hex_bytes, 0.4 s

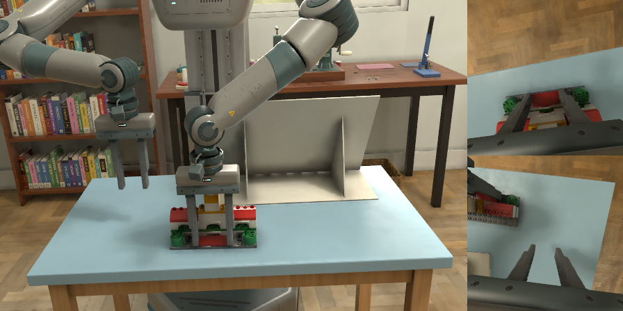R -260 449 1024, 0 100 0, -100 0 4, 46. L -71 534 897, 0 100 1, -100 0 3, 63. Base. Camera 557, -2 36 93, 100 5 0

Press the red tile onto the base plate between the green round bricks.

7FB8007FD800800800A3C7FD7FC7F27FC8198016DF800800800
